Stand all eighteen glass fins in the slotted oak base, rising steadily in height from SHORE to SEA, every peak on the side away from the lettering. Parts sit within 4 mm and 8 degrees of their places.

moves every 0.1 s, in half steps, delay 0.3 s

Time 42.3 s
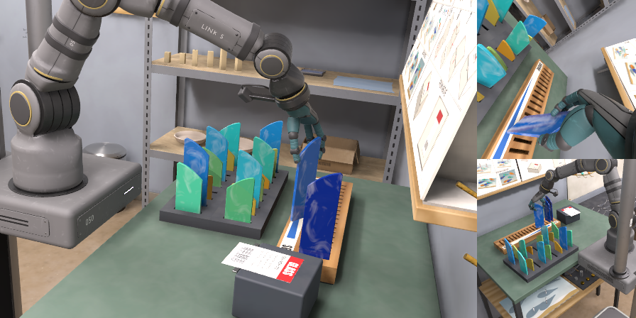C520 R539581481512597477569508572042t513512605i517557604m503574606e442509469

R515498460500554500500
R514498461500554500500
R514498461499556498500
R514498461499554498500
R513498463499550498500
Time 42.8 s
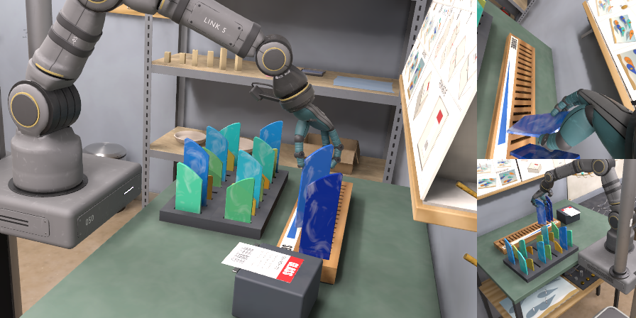C520 R541581473503597474591508541042t513512605i517557604m503574606e443508474

R512498469500542500500
R508500477500532500500
R504502482498522501500
R502502489500514500500
R503504493500508500500
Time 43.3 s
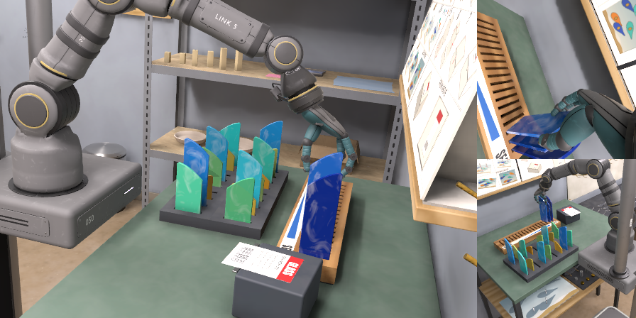C520 R545580465492597475600508499042t513512605i517557604m503574606e447510479

hold
hold
hold
R499498498
R499500498
